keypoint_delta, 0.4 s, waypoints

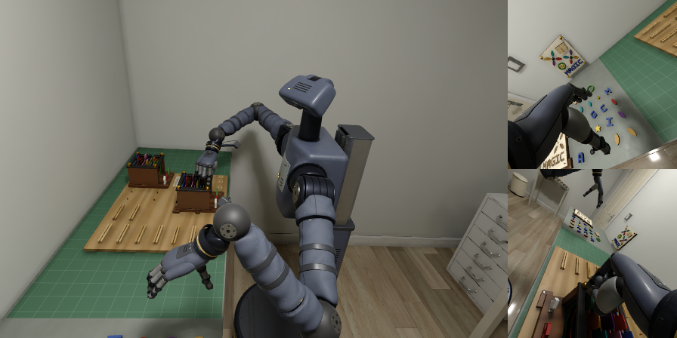R -151 623 1035, -6 96 -29, -21 -30 -93, 0, tips 21 44 81, 17 47 124, 6 44 74, -10 40 66, -22 39 59. L -122 539 442, 0 100 0, 100 0 4, 96, tips 15 12 123, 21 -106 124, 4 -106 125, -13 -107 122, -28 -104 102. Base. Camera 784, 3 46 89, 100 -7 0

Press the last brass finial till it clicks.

R537431511499500500499501500t501501501i500501500m500499500r500500500l500500500 L501499500 B500500500
